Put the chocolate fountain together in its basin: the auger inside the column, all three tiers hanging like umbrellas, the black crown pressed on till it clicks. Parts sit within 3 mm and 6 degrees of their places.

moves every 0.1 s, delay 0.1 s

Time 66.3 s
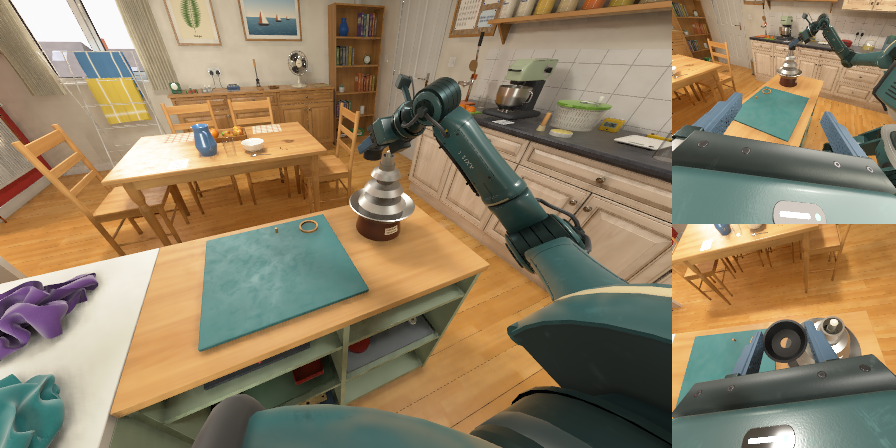C538 R524549397465559572590500543056e587565317 L387538275571517569567518428110e380582193 E478538

R530497530501514500500
R525504525501510500500
R515512515
R506516506500502500500
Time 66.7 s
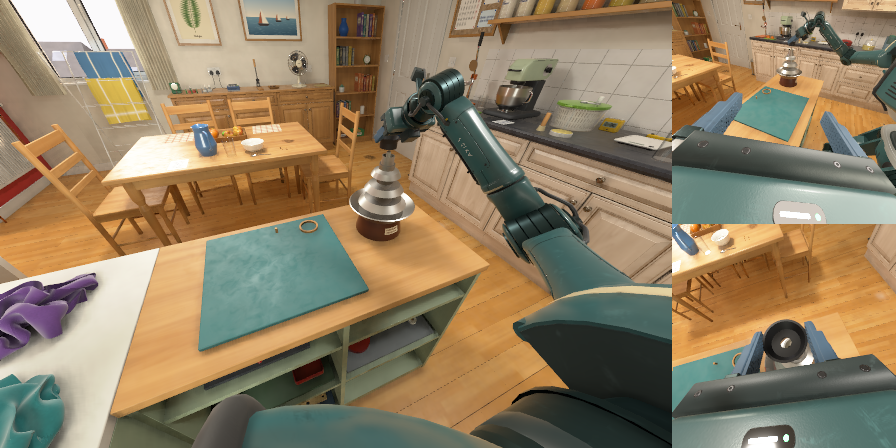C538 R536548409478559577596500527056e586561319 L387538275571517569567518428110e380582193 E478538

R502512501
hold
R500500500
hold
hold
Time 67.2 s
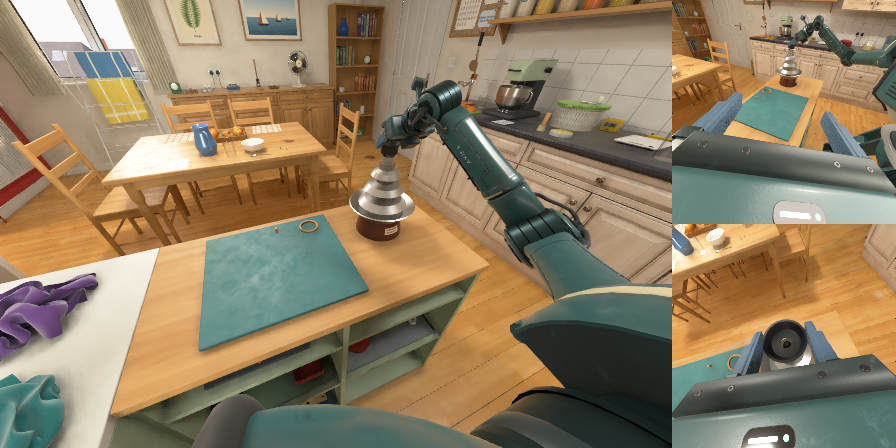C538 R537552410479560578597500526056e587563318 L387538275571517569567518428110e380582193 E478538

hold
R499502500
R499503500
R500505500
R500505500
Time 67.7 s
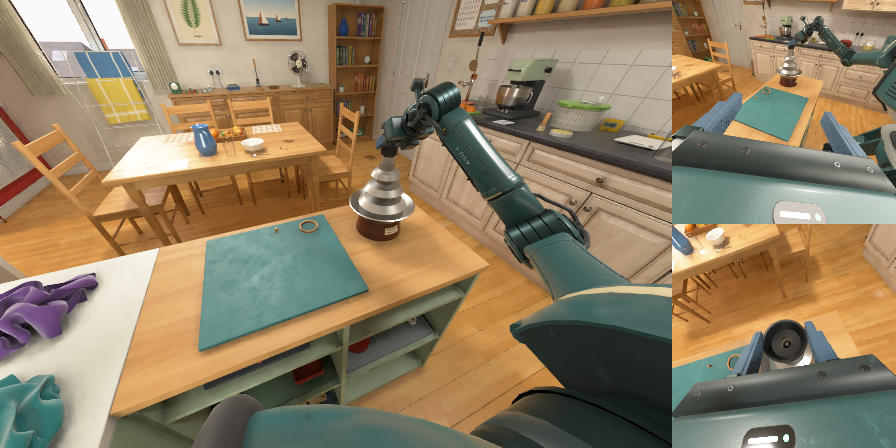C538 R537553410479559578597500526056e587563318 L387538275571517569567518428110e380582193 E478538

R500504500
R500503500
R500504500
R500504500
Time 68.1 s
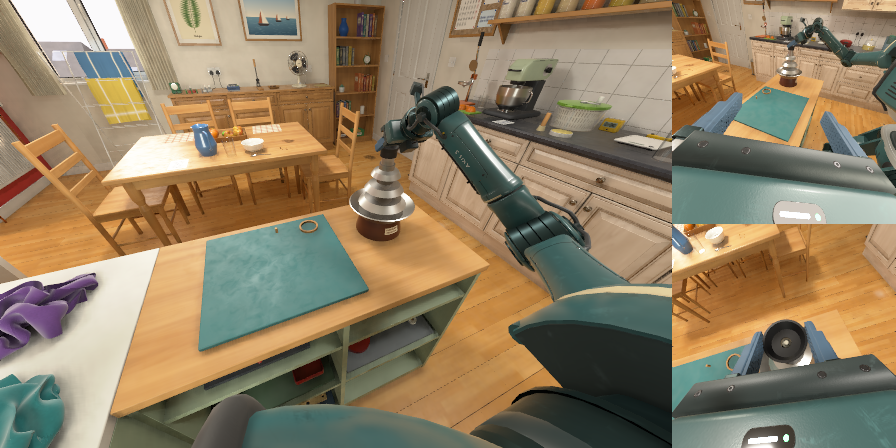C538 R537554410479559578597500526056e587564317 L387538275571517569567518428110e380582193 E478538

hold
hold
R500500500
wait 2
R500503500
R500506500
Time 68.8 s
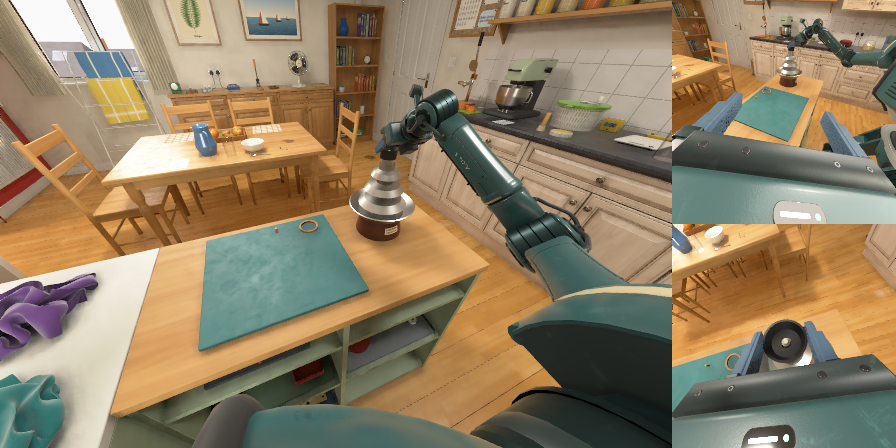C538 R537555410479560578597500526056e587565317 L387538275571517569567518428110e380582193 E478538

R501508500
R501508500
R501511500
R500514501499500499500
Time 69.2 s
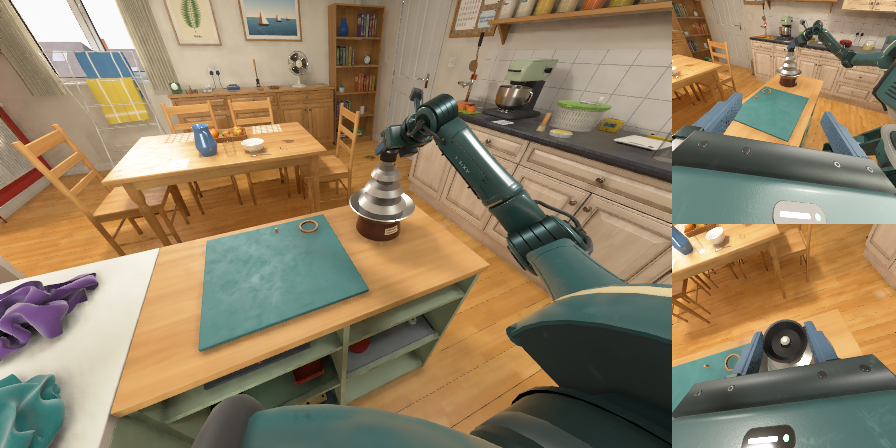C538 R536559411478558578596501527056e588567318 L387541275570516569567518428110e381584194 E478538

hold
hold
R500509501
R500505501
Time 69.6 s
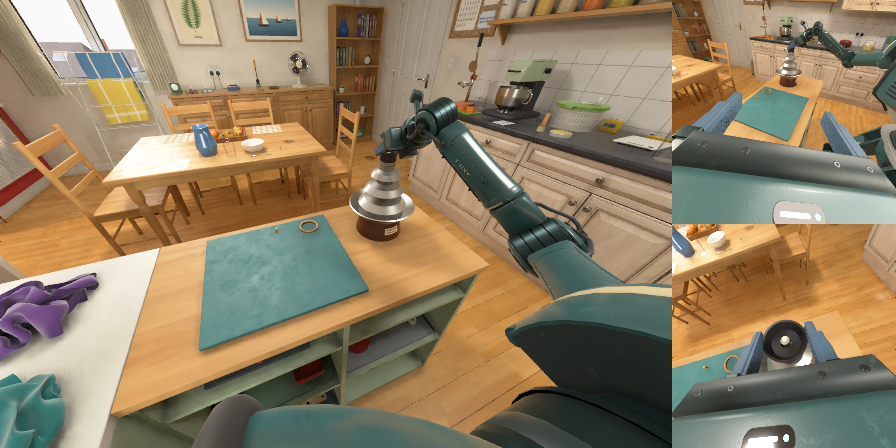C538 R536559411478557579596500527056e588568318 L387541275570516569567518428110e381584194 E478538

R500500501
R500496500
R500495500
hold
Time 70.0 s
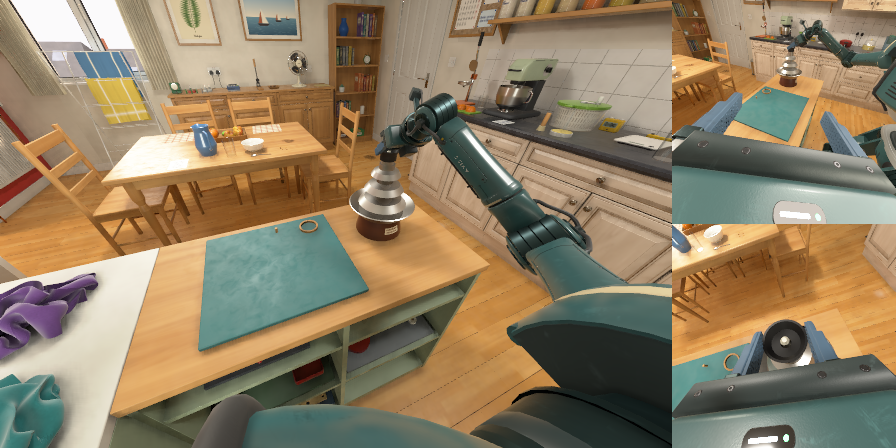C538 R537557410479560578597500526056e588565316 L387538275571517569567518428110e380582193 E478538

hold
hold
hold
R500500500
R500503500
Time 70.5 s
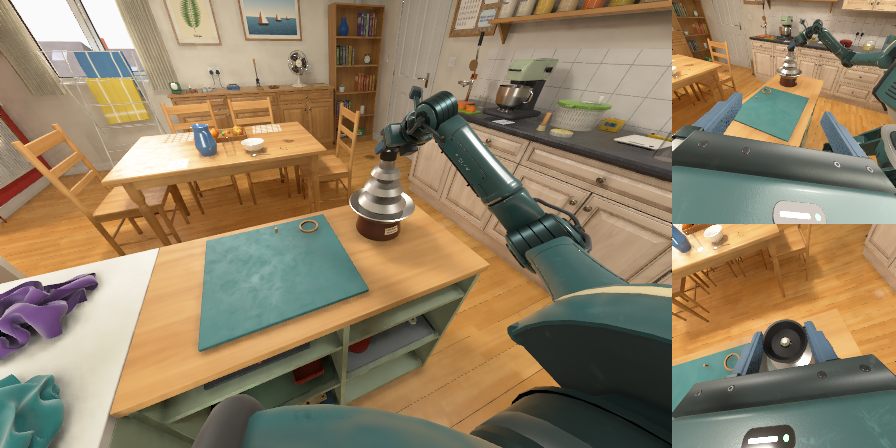C538 R537556410479560578597500526056e587565316 L387538275571517569567518428110e380582193 E478538

hold
R501501499
hold
hold
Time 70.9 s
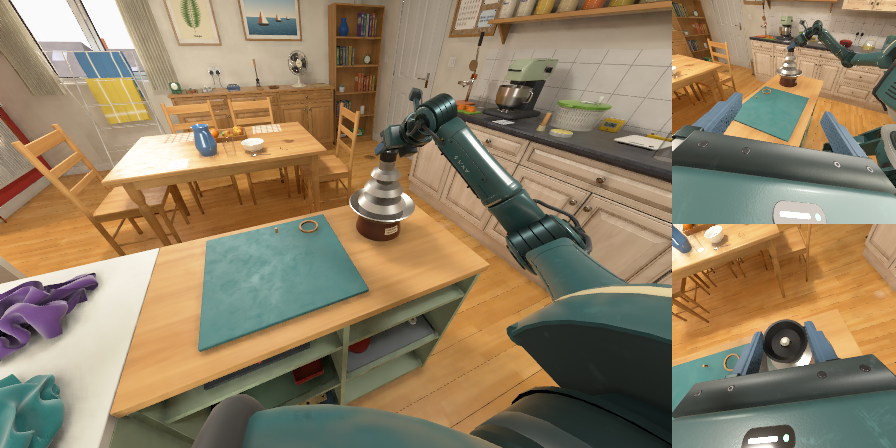C538 R537557410479559578597500526056e588565316 L387538275571517569567518428110e380582193 E478538

hold
hold
hold
R500502499
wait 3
R500502500499500500526
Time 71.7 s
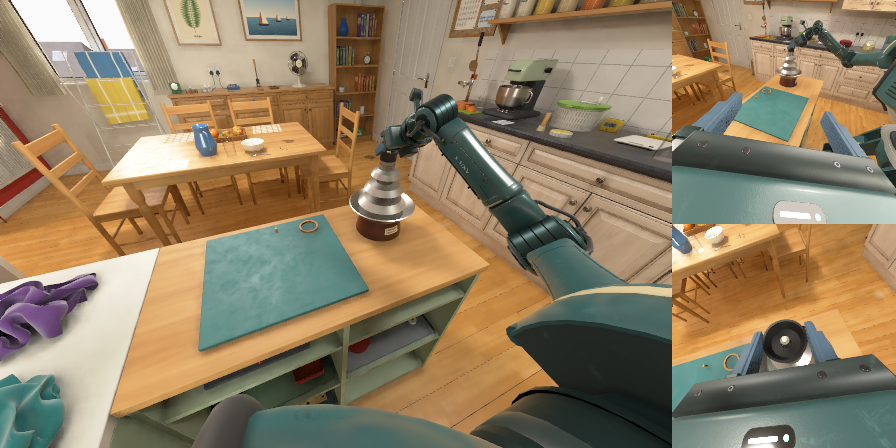C538 R537557410479559578597500526056e588565316 L387539275571517569567518428110e380582193 E478538

hold
hold
hold
hold
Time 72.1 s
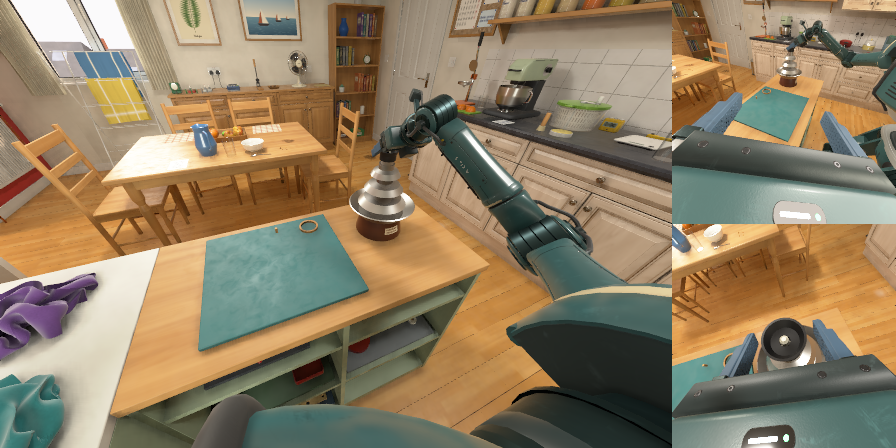C538 R537558410479560578597500526081e588565316 L387538275571517569567518428110e380582193 E478538

hold
R501498496500500500504
R503496489
R506493479500500500510
R508490470
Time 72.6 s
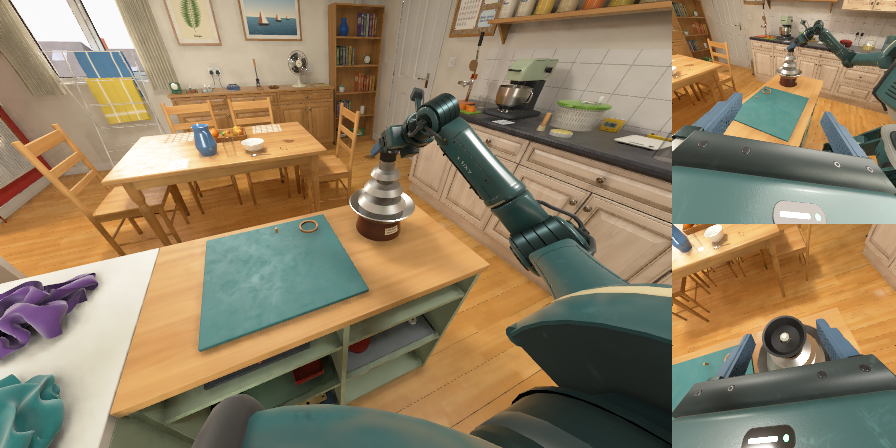C538 R538557407479559578597500526086e590565315 L387539275571517569567518428110e380582193 E478538

R510488464500500500511
R510488463
R509489467500500500505
R507492475
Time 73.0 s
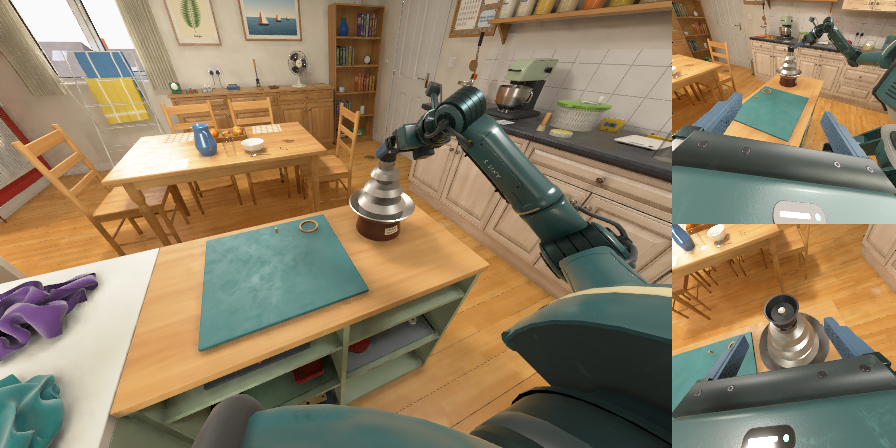C538 R542552393479559578597500526106e599564309 L387538275571517569567518428110e380582193 E478538

R505495484
R502498493
hold
hold
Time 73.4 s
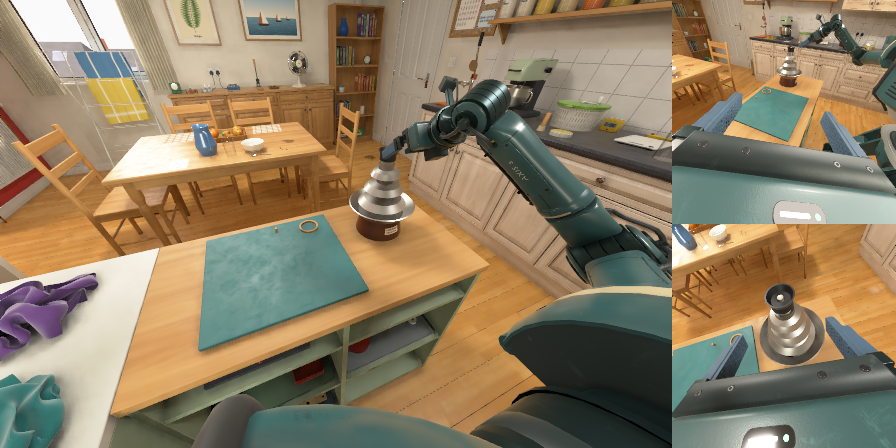C538 R544550385479559578597500526109e604562305 L387538275571517569567518428110e380582193 E478538

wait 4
R500499500
hold
R500499501
hold
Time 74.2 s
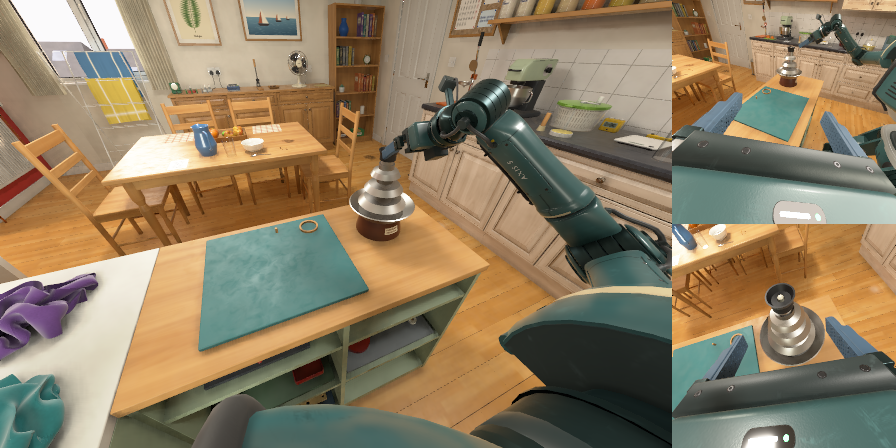C538 R544550385479559578597500526109e604562305 L387538275571517569567518428110e380582193 E478538

R500500500
hold
hold
hold
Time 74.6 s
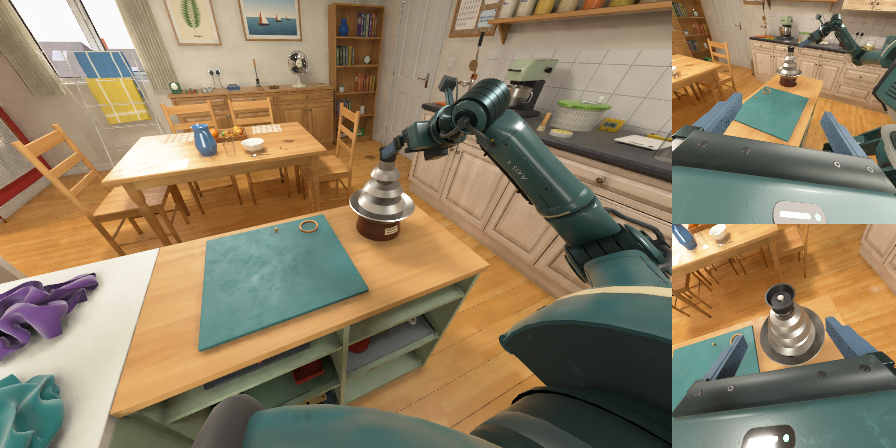C538 R544550386479559578597500526109e604562305 L387538275571517569567518428110e380582193 E478538

hold
hold
hold
hold
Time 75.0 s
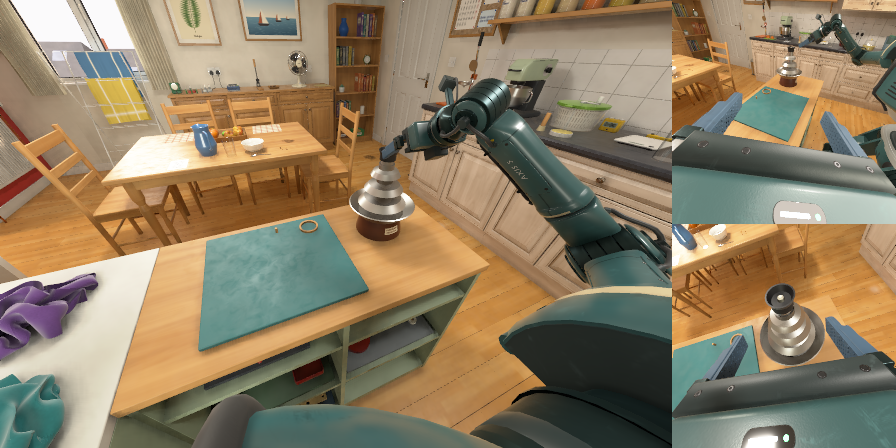C538 R544550386479559578597500526109e604562305 L387538275571517569567518428110e380582193 E478538

done
